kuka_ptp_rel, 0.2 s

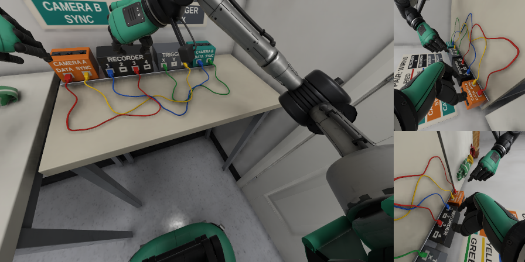R joints 95 33 -57 97 76 -61 -52, 641 1 966, 70 9 -71, -11 99 1, 21, tips 15 22 124, 15 72 125, 7 44 74, -10 40 66, -21 40 59. L joints 137 70 -108 109 110 -41 -69, 618 216 965, 71 5 -70, -5 100 1, 21, tips 15 -22 124, 15 -72 126, 6 -43 74, -10 -40 66, -21 -39 60. Torso joints 116. Base. Camera 212 -28 1136, 56 -26 -79, -31 -95 10

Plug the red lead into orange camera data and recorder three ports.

R: PTP_REL {A1 0.28, A2 0.65, A3 0.45, A4 1.76, A5 0.00, A6 -0.81, A7 1.34}
R: GRIP(21.2)
L: PTP_REL {A1 0.75, A2 0.89, A3 0.62, A4 1.49, A5 -0.63, A6 -1.00, A7 1.41}
L: GRIP(21.2)
